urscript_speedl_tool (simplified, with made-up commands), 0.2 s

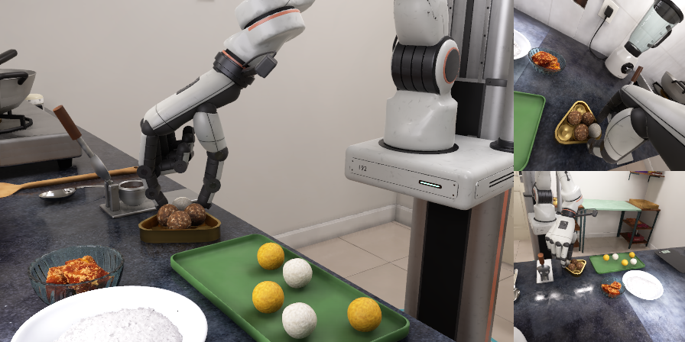R -112 268 786, 0 100 0, -100 0 -7, 25, tips 21 34 177, 22 98 178, 9 63 98, -14 57 88, -31 57 79. Camera 309, 0 28 96, 100 0 0

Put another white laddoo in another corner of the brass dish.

speedl(in_tool([0.037, -0.026, -0.096, 0.02, -0.01, -0.22]), a=5)
rq_move(208)
set_thumb([-0.001, 0.009, 0.000])
set_index([0.000, 0.000, 0.000])
set_middle([0.000, 0.000, 0.012])
set_ring([0.000, -0.001, 0.007])
set_little([0.001, -0.002, 0.005])
